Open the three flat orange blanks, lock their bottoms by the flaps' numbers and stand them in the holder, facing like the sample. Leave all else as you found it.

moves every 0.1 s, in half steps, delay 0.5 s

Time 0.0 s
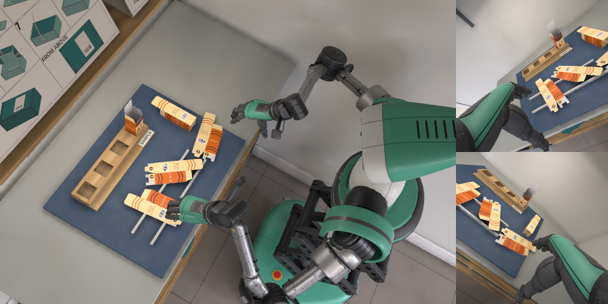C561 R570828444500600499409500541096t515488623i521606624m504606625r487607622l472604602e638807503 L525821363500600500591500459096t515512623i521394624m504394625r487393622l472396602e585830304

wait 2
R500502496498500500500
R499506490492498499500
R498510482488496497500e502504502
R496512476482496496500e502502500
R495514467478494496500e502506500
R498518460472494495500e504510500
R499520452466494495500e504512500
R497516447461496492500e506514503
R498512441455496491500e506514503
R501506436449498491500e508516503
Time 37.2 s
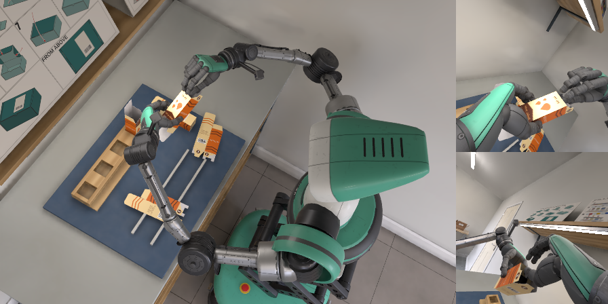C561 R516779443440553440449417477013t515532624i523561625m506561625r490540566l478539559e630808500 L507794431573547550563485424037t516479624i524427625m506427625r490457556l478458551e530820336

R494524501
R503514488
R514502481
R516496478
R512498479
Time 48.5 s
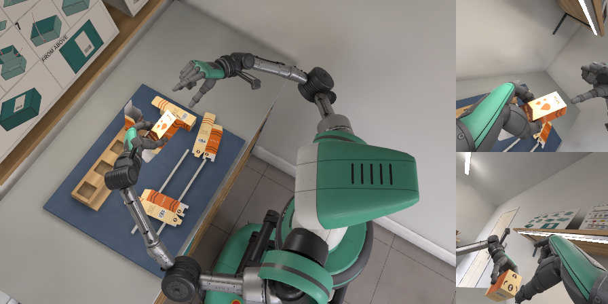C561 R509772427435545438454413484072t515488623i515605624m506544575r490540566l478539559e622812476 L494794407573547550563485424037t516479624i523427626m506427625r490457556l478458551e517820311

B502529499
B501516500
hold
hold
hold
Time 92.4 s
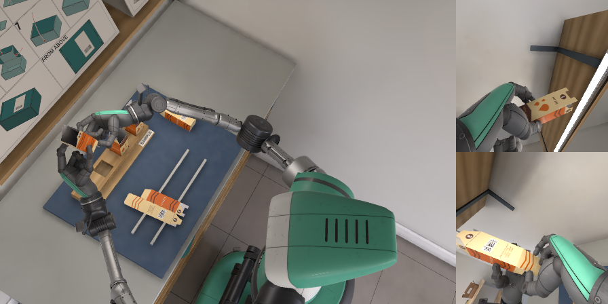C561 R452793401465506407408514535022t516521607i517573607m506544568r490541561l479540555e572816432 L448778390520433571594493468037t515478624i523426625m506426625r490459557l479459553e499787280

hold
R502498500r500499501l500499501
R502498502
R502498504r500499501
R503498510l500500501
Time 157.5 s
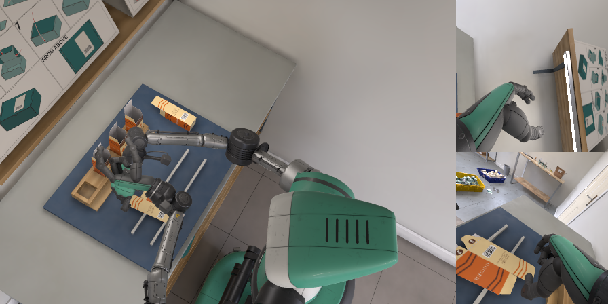C561 R481855386513599492462498408026t516518607i516576608m506544573r490540565l479539559e563821421 L471768387462451578592473528056t515489625i524418626m506418625r490460566l479461559e505767279

hold
hold
hold
hold
hold
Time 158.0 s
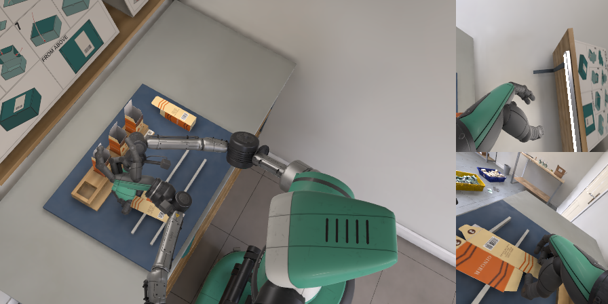C561 R482863386513599492462497407028t516517607i516577608m506544575r490540566l478539560e564823420 L471768387462451578592473528056t515489625i524418626m506418625r490460566l479461559e505767279

R502500500t501506500i501494500
Rt501512499i501489500
Rt501509500i501494500
R500500500t500499500i500501500m500500499r500500499l501500499
Rm500500498r500500498
hold
Rm500500498l500500499
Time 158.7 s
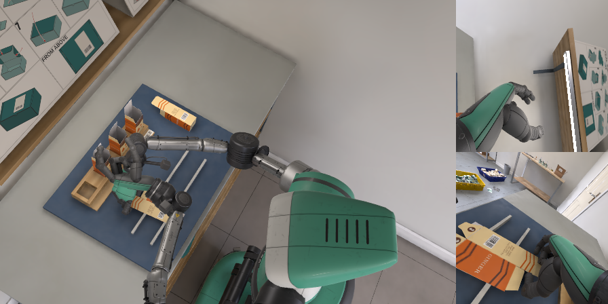C561 R482864386513599492462497407020t517522607i517571608m506544575r490540566l478539560e564824420 L471768387462451578592473528056t515489625i524418626m506418625r490460566l479461559e505767279

Rt500501499i500499499
Ri500499500
Rt500502500i500498500m500500503r500500502l500500502
Rt500504500i500495500
Ri500498500m500500502
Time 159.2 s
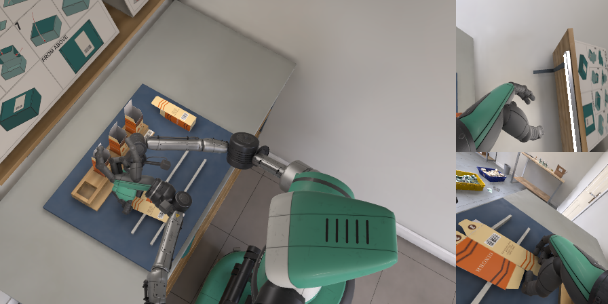C561 R482864386513599492462497407021t517522607i517572608m506544572r490540565l479539558e564824420 L471768387462451578592473528056t515489625i524418626m506418625r490460566l479461559e505767279

Rt500500499i500499500m500500499r500500499l500500499
Rt500500499i500499499
Rm500500498r500500498
Rl500500499
hold
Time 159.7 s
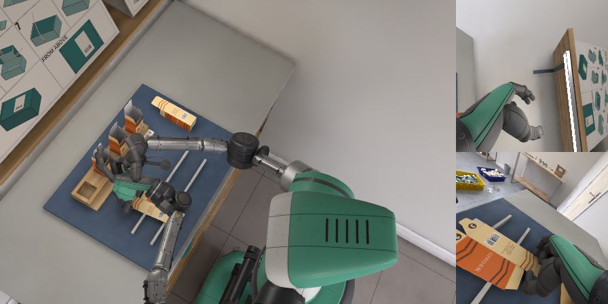C561 R482864386513599492462497407019t517523607i517571608m506544574r490540566l479539560e564824420 L471768387462451578592473528056t515489625i524418626m506418625r490460566l479461559e505767279

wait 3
R500492500
R500482500
R500472500
R502464500m500500499
R502448500
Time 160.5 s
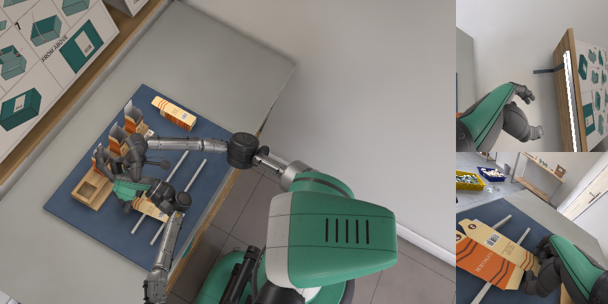C561 R482864386513599492462497407020t517523606i517571608m506544572r490540564l478539558e564824420 L471768387462451578592473528056t515489625i524418626m506418625r490460566l479461559e505767279

R500436502500504498500
R497440508505522492500
R497456514511542487500e510472523
R498468520512552485500
R498474524511556487500
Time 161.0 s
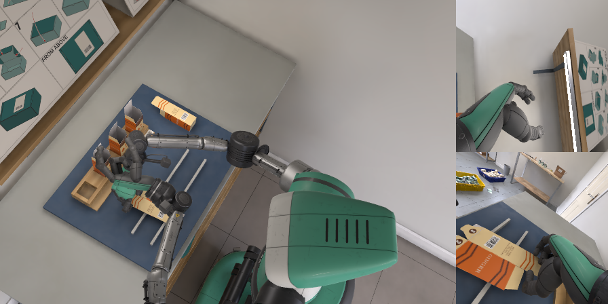C561 R482859386513599492462497407019t517523606i517571608m506544572r490540564l478539558e564822421 L471768387462451578592473528056t515489625i524418626m506418625r490460566l479461559e505767279

R497476526509558491500 L500500498
R497476528507560495500 L498502496
R499476532504560496500 L499504494
R499476534502560500500 L499504494
R500474536500560502500 L499506492
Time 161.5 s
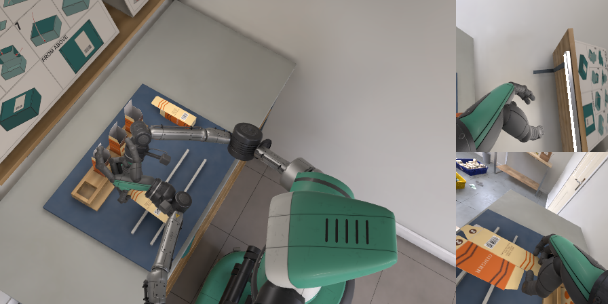C561 R481846389519598494441506420019t517523606i517571608m506544571r490540564l478539558e565816425 L471768387462451578592473528056t515489625i524418626m506418625r490460566l479461559e505767279

R500474536497560506500e535488530 L499508492
R500474538497558510500 L499510492
R502472540495558512500 L501512494
R502470540492558515500 L502512496500502500500
R504470541490556519500 L504514498
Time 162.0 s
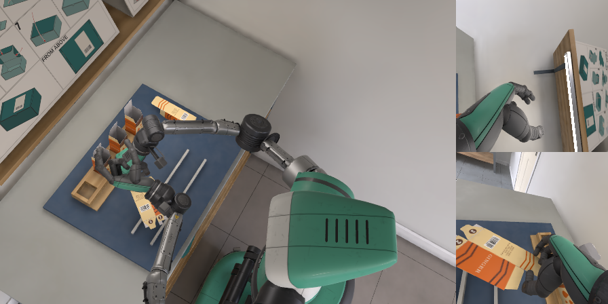C561 R481840397519597489408514462019t517523606i517571608m506544571r490540564l478539558e571813432 L470769386462451578592473528056t515489625i524418626m506418625r490460566l479461559e505768278

R504470541488554521500 L504514500
R504468541486552523500 L506514503
R504466541485550527500 L508514505500502500500
R504466541485550531500e541502516 L509514507
R504462541483548532500 L511512511500502500500
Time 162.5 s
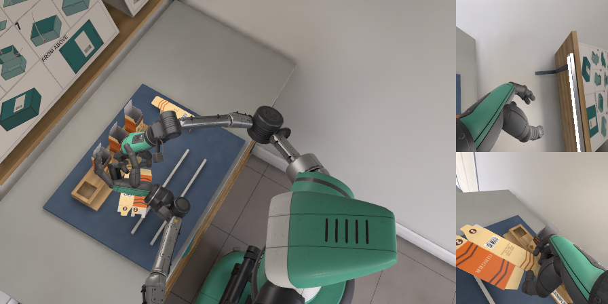C561 R480833407502598479401505514019t517523606i517571608m506544571r490540564l478539558e581812439 L470772384462451579592473528056t515489625i524418626m506418625r490460566l479461559e504769277

R506462539480544534500 L511512513
R506460537480542538500 L511514513
R506460535480540542500 L511514513500502500500
R505458533479536544500 L513512515
R505456531479532544500 L514512518
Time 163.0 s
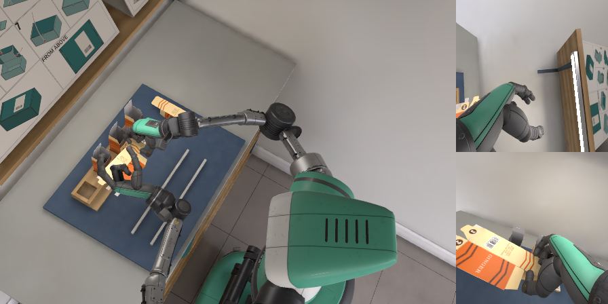C561 R480824419464590475423486562019t517523606i517571608m506544571r490540564l478539558e593813444 L472776385463451579593473527056t515489625i524418626m506418625r490460566l479461559e504771279

R507454529477528546500 L514512520
R508454525477526550500e518520498 L514510522500502500500
R506452521477522552500e513522495 L512510521
R504446517479518552500e503526492 L514510524
R503436512481514546500e491522491 L518512538500502498500
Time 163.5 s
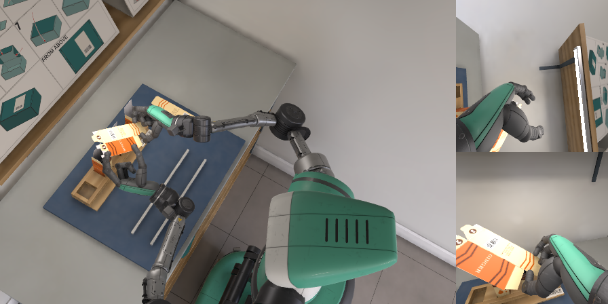C561 R480812429427566481457478588019t517523606i517571608m506544571r490540564l478539558e601817445 L475779389464451580593473525056t515489625i524418626m506418625r490460566l479461559e503772283

R501428508486510537500e481512492 L524514557500504498500
R500442504492506521500e481504494 L521508569
R498468500e486500497 L513500568500504500500
R498488498500500502500e494498499 L503492547
R500496498 L500492522
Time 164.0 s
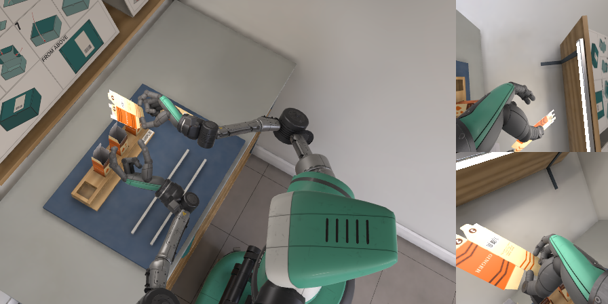C561 R480799435405528489484482597019t517523606i517571608m506544571r490540564l478539558e604822445 L478782394465451580593473525056t515489625i524418626m506418625r490460566l479461559e504774289

L497494506
hold
L500500500
hold
hold
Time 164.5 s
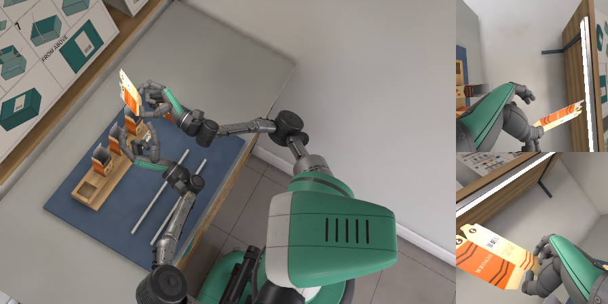C561 R480787436401511493491486599019t517523606i517571608m506544571r490540564l478539558e600823443 L482783410467451581594472522056t515489625i524418626m506418625r490460566l479461559e507777302

hold
Rt500501500i500498499r500501499l501500499 L493492511502502500500
Rt500502500m500500499r500501498l501501498 L483488526506508501500
R498500500498496500500m500500498 L472492533508516501500
R496504500498490500500r500500498 L465500531510522503500
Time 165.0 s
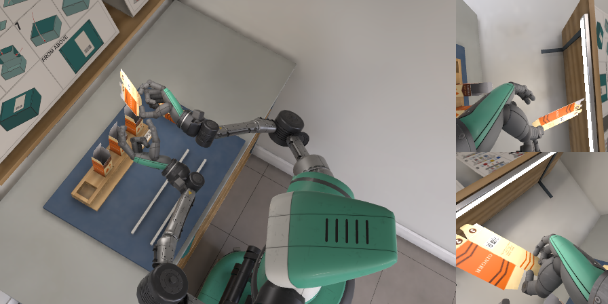C561 R480787436401511492491486599019t517523606i517571608m506544571r490540564l478539558e600823443 L482783411467451581594472522056t515489625i524418626m506418625r490460566l479461559e507777303

R494508499496478498500m500500498l500500499 L462508518509524507500
R492510497494466497500i500498500 L467514507507526509500
R492510497492460497500 L476514502507526511500e490514483
R492510497492460497500 L484514502507524511500
R492510497492460497500 L487512505507524511500t500499500e491526491
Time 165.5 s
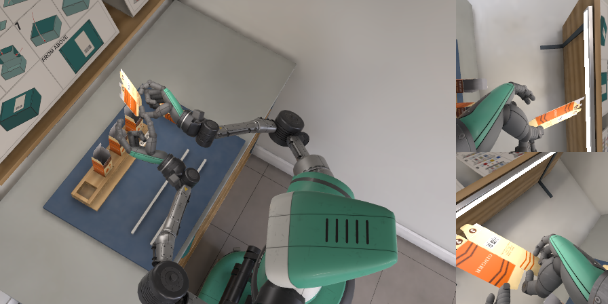C561 R480787436401511490489487599019t517523606i517570607m506544570r490541562l479540556e601823444 L478781416473447581595472513056t515489625i524418626m506418625r490460566l479461559e507779304

R490512497492462497500 L488512503505524509500e486540484
R490510497492462497500 L486508503505524509500
R490510497494464497500 L485508505505522511500
R494506499494468497500 L487506505503520510500
R494508501494474497500 L491506505501518508500
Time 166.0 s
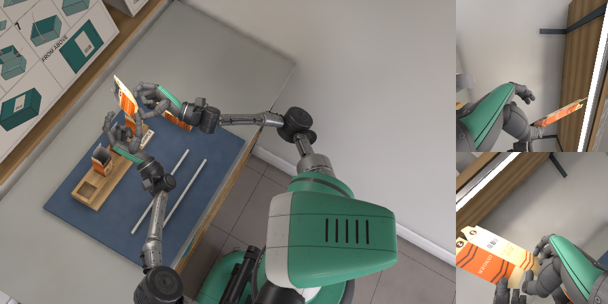C561 R478790434407511464463492592019t516523606i517570608m506544568r490541561l479540555e608820446 L472783418494441580598480492057t515489625i524418626m506418625r490460566l479461559e505783302

R494506503494476497500e482500498 L491504505501516506500
R490508497494472497500 L491506507503518506500
R490510495494466497500 L487506507503522508500
R491510493494464497500 L492502501501514506500
R491508493494466499500 L499494492500500502500
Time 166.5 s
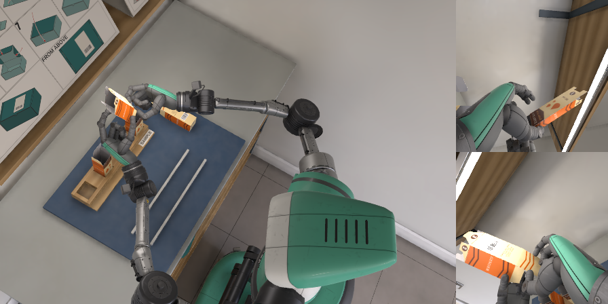C561 R475793432426509433433500574019t516523606i517570608m506544568r490541561l479540555e610809449 L469786419517438576595489470056t515489625i524418626m506418625r490460566l479461559e503791300

R493506493494472499500 L503480488502488498500
R497504494496482500500 L499466488506484497500
R500502496498490500500 L497470494509488495500
R500500498t500502499i500498499 L496482498508494497500
hold
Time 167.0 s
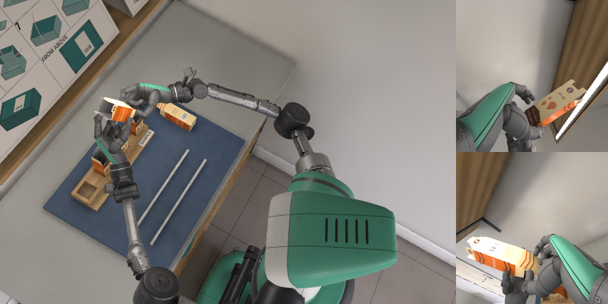C561 R474795431445507417417505555019t516523606i517570608m506544568r490541561l479540555e602816446 L468787421532438572590495456056t515489625i524418626m506418625r490460566l479461559e504793303

Rt500502500 L498498500
Rt500499501i500500501m500500503r500500502l500500502
Rt501503501i500497501m500500506r500500505l500499504
Rt500501500i500498500m500500504r500500503l500499503
Rt500499500i500499500m500500503r500500502l500500502
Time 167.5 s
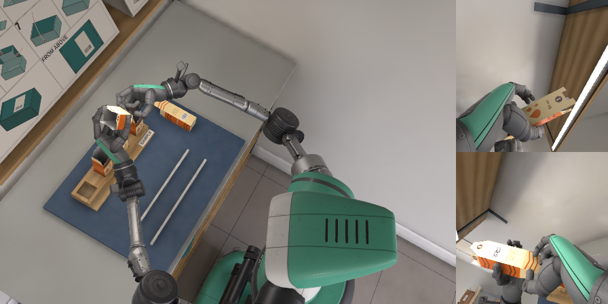C561 R474796429459504409409506541016t517525606i517568607m506544568r490541561l479540555e595819443 L467782418523433571593495465056t515489625i524418626m506418625r490460566l479461559e503792301

Rt500499500m500500501
Rt500502500i500498500m500500499r500500499l500500499
Rt501502500i500499500m500500501r500500501l501500500
Rt500502499i500498499m500500499r499500500l501500500
Rt500501500i500499500m500500501r500500501l500500501
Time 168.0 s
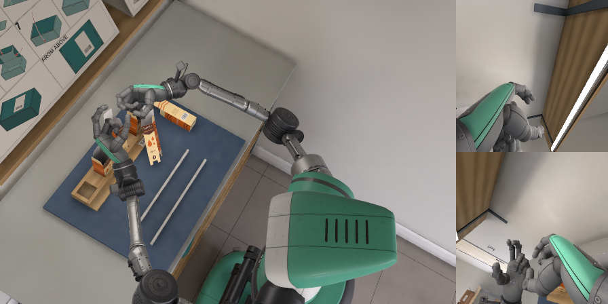C561 R474796429459504409409506541012t517527606i517566608m506544573r490541565l479539559e595819443 L467781418523433571593495465056t515489625i524418626m506418625r490460566l479461559e503792302

Rt500501500i500498500m500500499r500500499l500500499
Rt500501500i500498500m500500498r500500498l500500498
Ri500501500m500500501r500500501l500500501
Ri500501500
hold
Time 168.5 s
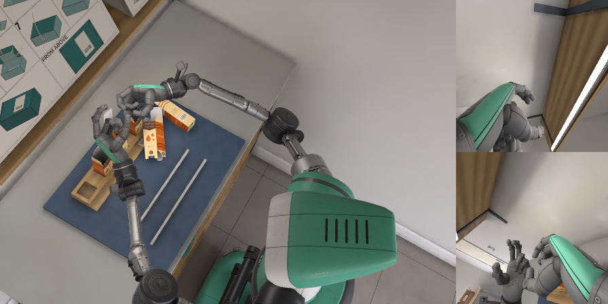C561 R474796429459504409409506541011t517528606i518565607m506543574r490540566l479539559e595819443 L467781418523433571593495465056t515489625i524418626m506418625r490460566l479461559e503792302

hold
R519510496506498501500t500494501i499505500 L494504483t500502500i500498500m500498500
R535522494514498499500t499489501i498511500 L484508464502500498500
R539532490522496498500t498485504i498515504 L463504448508498485500m500498500
R534538485530492499500t497485511i498516512 L444498438515496469500
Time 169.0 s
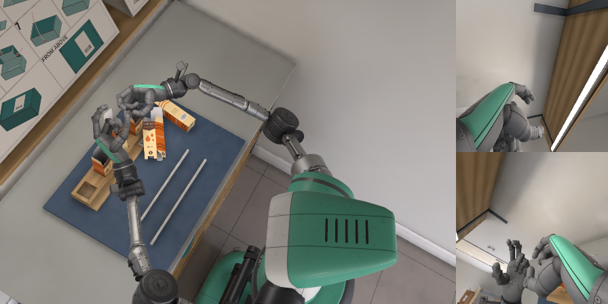C561 R474796429459504409409506541009t517530606i518565608m506543574r490540566l478539560e595819443 L467781418523433571593495465056t515489625i524418626m506418625r490460566l479461559e503792302

R528538485530492499500t499486515i499516516 L427498432523492456500
R524532486526494501500t502484513i500516512 L419502431527490451500e492512465
R521528488524494500500t502486507i501512505 L419506431529490449500e493510467
R521528488522494500500t501492502i500506501 L423508430530490447500e494512465
R519526488522494500500t498496500 L425518428530490447500e494518465
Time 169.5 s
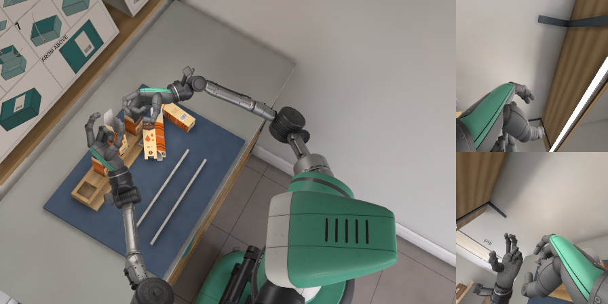C561 R481803427462518409408501539033t515514612i515581614m506543574r490540566l478539560e602819445 L459782409514427567593487465060t515490625i524416626m506416625r490460566l479461559e501793294

R519524488524496500500 L427522426532490447500e495514465
R517526490524496500500 L431530427531490449500e497512466
R517524490522494500500 L435532429531488449500
R517526488522494500500 L443538432529488449500
R517526488524496500500 L449542432529488449500
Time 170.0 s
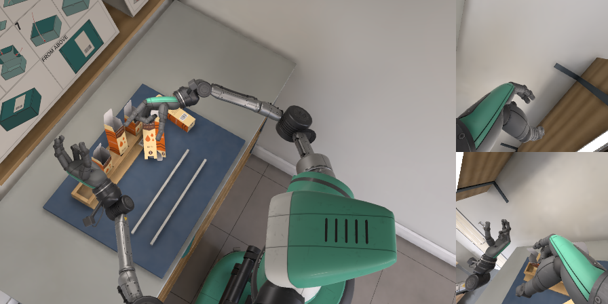C561 R486811424466535413406493534060t516496625i515600626m506543574r490540566l478539560e606819446 L439783392476416549583457466060t515490625i524416626m506416625r490460566l479461559e499796287

R515524487524496500500 L456546435531486449500
R515522489524494500500 L462548438531486449500
R515522489524494500500 L470554443529486449500
R515522491524496500500 L475556445529486449500e500500478
R513522491522496500500 L485556450531484449500
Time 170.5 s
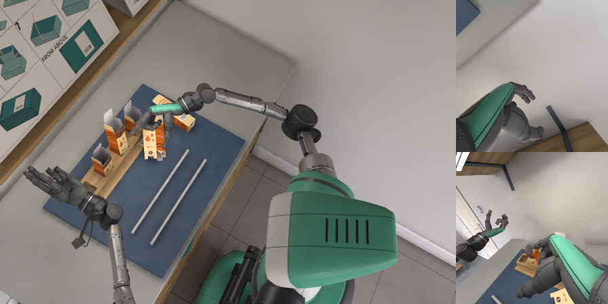C561 R491819421469555422405486528062t515495625i515600626m506543574r490540566l478539560e611817447 L419794370432430519558431456060t515490625i524416626m506416625r490460566l479461559e498800276

R511522491522496502500 L493554455531484449500
R511520491524496502500 L502556460530484447500
R511520493524496500500 L510558465530484447500
R511518493524496500500 L517556472529484449500
R511518495524496500500 L524554478529484449500
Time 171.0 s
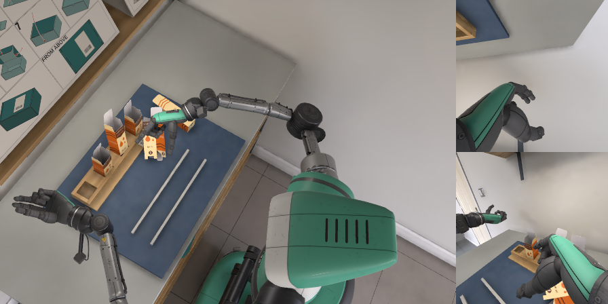C561 R495825420472569433404481521062t515495625i515600626m506543574r490540566l478539560e614816448 L410808356408462496533425443060t515490625i524416626m506416625r490460566l479461559e498802271

R508518497524496500500 L532550483527482449500
R509518495524496500500 L539546490527482449500
R506518497524496502500 L547542497528484447500
R506516497524496502500 L552540501528484447500e500504496
R506514499524496500500e502490502 L557532508526484446500
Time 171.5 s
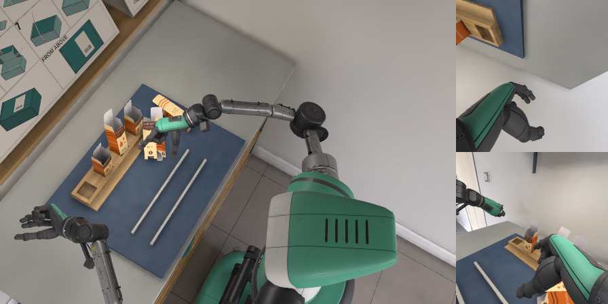C561 R497832418473582450404476512062t515495625i515600626m506543574r490540566l478539560e617814448 L413826345404516478506434425060t515490625i524416626m506416625r490460566l479461559e499804266

R506514501524498500500 L563526512526484446500
R504512502524498502500 L568520519526484446500
R504514502524498502500 L572516523524484446500
R504512504524498500500 L575506530524486444500
R502512504526498501500 L577500532524488444500
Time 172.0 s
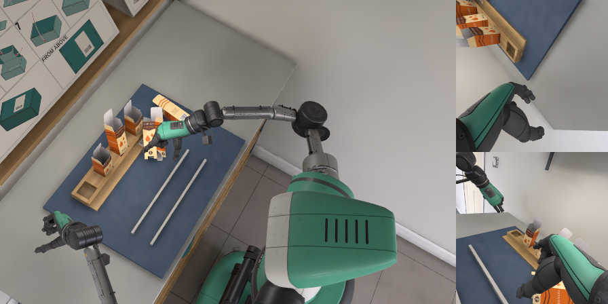C561 R499836418474590466404474504062t515495625i515600626m506543574r490540566l478539560e618814448 L425838344424559474493453412060t515490625i524416626m506416625r490460566l479461559e499806265

R501510506526498501500 L577490536524488444500
R501510508524498500500 L579484538522488444500
R501508510524498500500 L578476540522490444500
R499508512526498503500 L578470540524492444500e501514510
R499508514526500503500 L576460542524494442500
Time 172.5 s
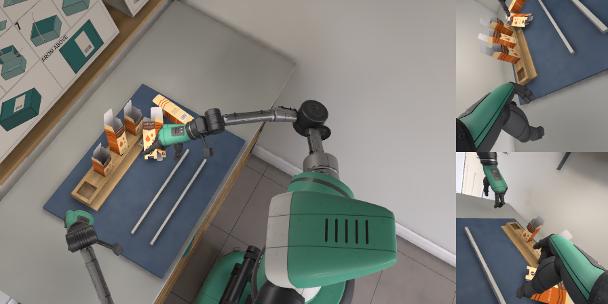C561 R500841420474596489404473495062t515495625i515600626m506543574r490540566l478539560e618812448 L447843352470594486488481402060t515490625i524416626m506416625r490460566l479461559e499810266

R498508516526500501500 L572454542522494442500
R498506520528500501500 L565454537522496446500
R496506524530502501500 L555462534519498454500
R496512520528502501500 L535492528511498471500
R494516516522502502500 L516522520505500488500
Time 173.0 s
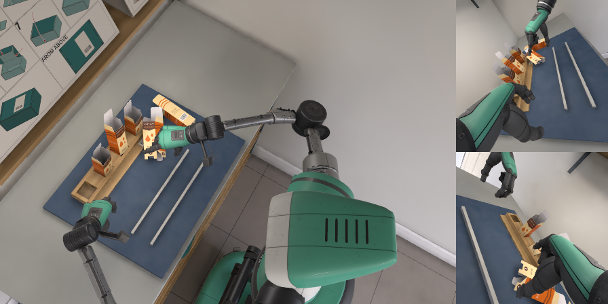C561 R500843424473596510404474488062t515495625i515600626m506543574r490540566l478539560e617813448 L470837363520598505493507400060t515490625i524416626m506416625r490460566l479461559e500814269

R495514510512500501500 L503532510
R495510506 L500522504
L500510500
R500502500
hold
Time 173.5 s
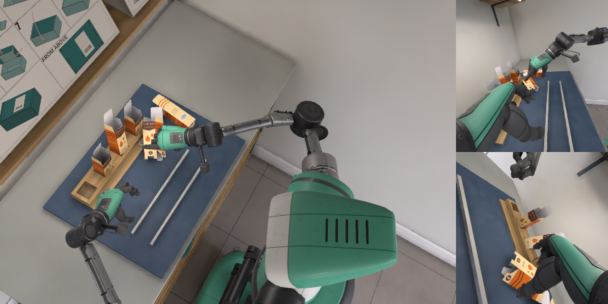C561 R499845430473591531404477483062t515495625i515600626m506543574r490540566l478539560e615814448 L482831371550585518500520402060t515490625i524416626m506416625r490460566l479461559e501819273

hold
L500500500
hold
hold
L500500498
hold
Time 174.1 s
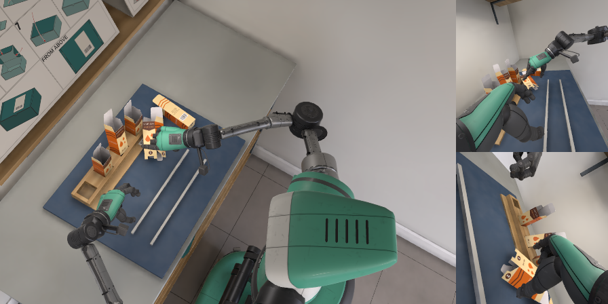C561 R498847431472590534404477482062t515495625i515600626m506543574r490540566l478539560e615815448 L482835372550585518500521402060t515490625i524416626m506416625r490460566l479461559e501821273

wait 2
Ri501500500
Rt500498500i503502500m499501512
Rt501496499i506505499m498513534
Rt501495498i507507498m499544546
Rt500495499i506505499m501557535
Rm502542514
Ri501503499m502523501
Rm500510499
hold
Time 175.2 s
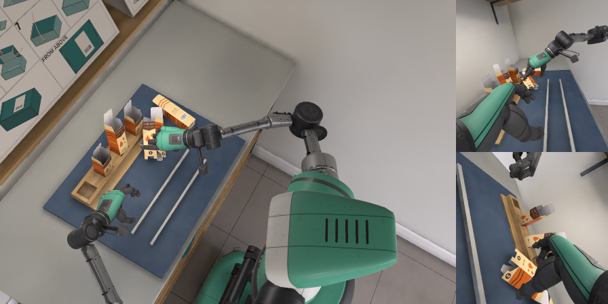C561 R498847431472590534404477482069t515492624i519602625m505549601r490540566l478539560e615815448 L482835372550585518500521402060t515490625i524416626m506416625r490460566l479461559e501821273

Rm500502500 L500500500
hold
R500502502504502502500t500507501i500496501m500494500
R497510506510504505500i500495501m500494500
R495520510513504507500t500505501i500494501m500494500
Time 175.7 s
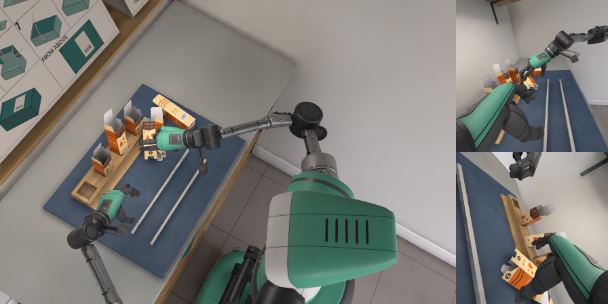C561 R498847431472590534404477482096t515488623i524606624m506606625r490540566l478539560e615815448 L482835372550585518500521402060t515490625i524416626m506416625r490460566l479461559e501821273

R493526513513504507500t500505501m500498500r500500499l500500499
R492530517510504505500t500501500m500498500
R490532517
R490530517l501500500
R491526513t500499500
R493520511r500500501
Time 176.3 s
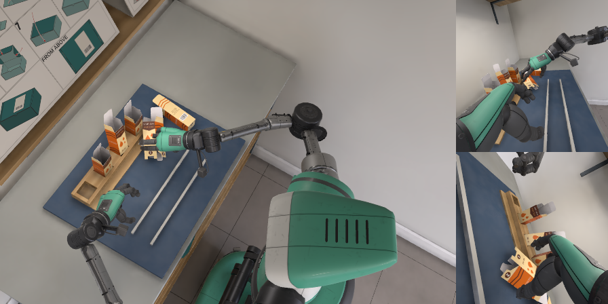C561 R497850433470586541405475483090t515494624i524600626m506600625r490540566l478539560e615817447 L482835372550585518500521402060t515490625i524416626m506416625r490460566l479461559e501821273

R495514508
R497508506
R498504502
hold
hold
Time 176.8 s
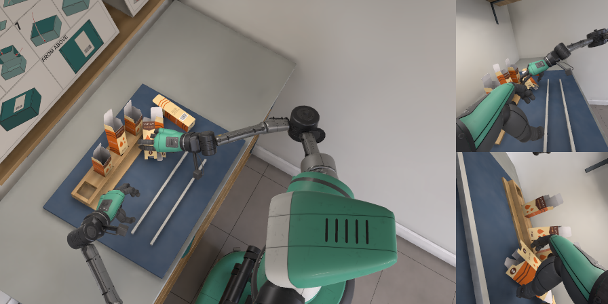C561 R495857437469584544405474484089t515495624i524599626m506599625r490540566l479539559e614819447 L482835372550585518500521402060t515490625i524416626m506416625r490460566l479461559e501821273

hold
Rt501501501
hold
hold
Rt501501500
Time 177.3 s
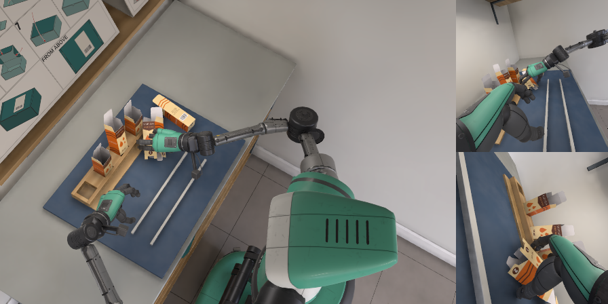C561 R494859438470584544405474484090t514494624i524599626m506599625r490540566l479539559e613820446 L482835372550585518500521402060t515490625i524416626m506416625r490460566l479461559e501821273

R500502502500500500500t501503500i500496500m500495500
R498502502500500496500
R496502502501500494500t500505500i500496500m500495500
R496502502i500497500
R498502500t500504500
R500502500502500500500i500499500m500498500r500500499
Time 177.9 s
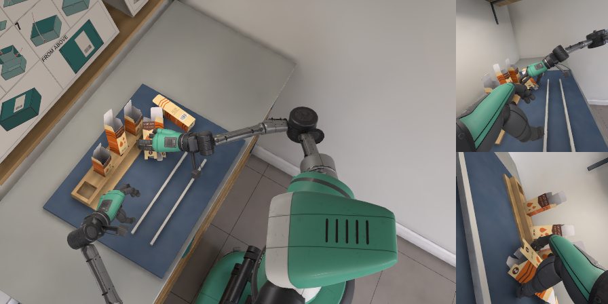C561 R494859438470584544405475484089t515495625i524598626m506598625r490540566l479539559e613820446 L482835372550585518500521402060t515490625i524416626m506416625r490460566l479461559e501821273

Rt501507501i500497500m500496500r500500498l500500499
R500500500500500500500t501512501i500495500m500494500r500500497l500500497
R500500500t501510501m500496500r500500497
Rt501506500m500496500r500500497l501500497
Rt500494499i500503500m500504500r500500502l500500502
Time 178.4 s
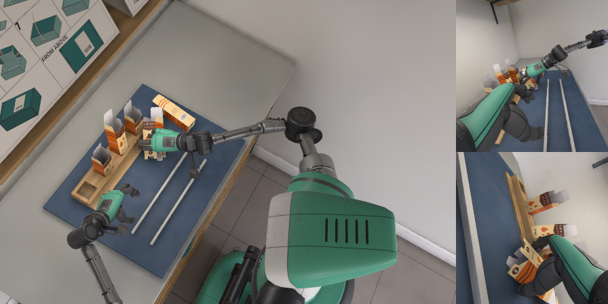C561 R494859438473585545404478484078t514499624i523593626m506592625r490540566l479539559e612820446 L482835372550585518500521402060t515490625i524416626m506416625r490460566l479461559e501821273

Rt500492499i500504500m500506500r500500502l500500502
hold
R502500500t500503500i500496500m500495500r500500502l500500502
R506500501500500502500i500494500m500495500
R508500501500500504500i500496500m500495500
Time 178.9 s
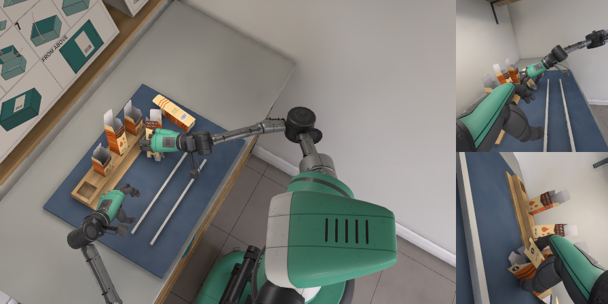C561 R494860438473585545404478484063t515509625i523588626m506586625r490540562l479539556e612820446 L482835372550585518500521402060t515490625i524416626m506416625r490460566l479461559e501821273

R508500501499500506500t501504500i500496500m500496500
R506500501t501503500i500496500
Rt501500500i500501500m500499500
Rt501504500i500499500m500498500r500500498l500500498
Rm500497500r500500497l500500497
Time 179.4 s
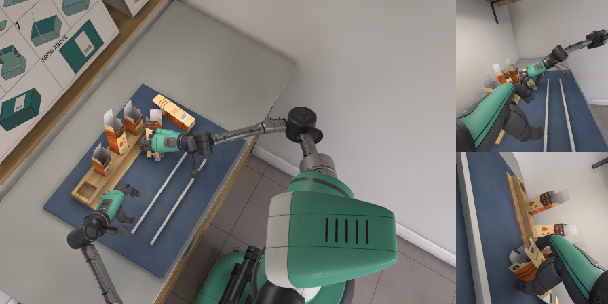C561 R494860439472585545404477484065t514506625i523587626m506587625r491540566l479539560e612820446 L482835372550585518500521402060t515490625i524416626m506416625r490460566l479461559e501821273

hold
Rt501500500m500501500r500500502l500500502
Rt500499500r500500502l500500502
hold
hold
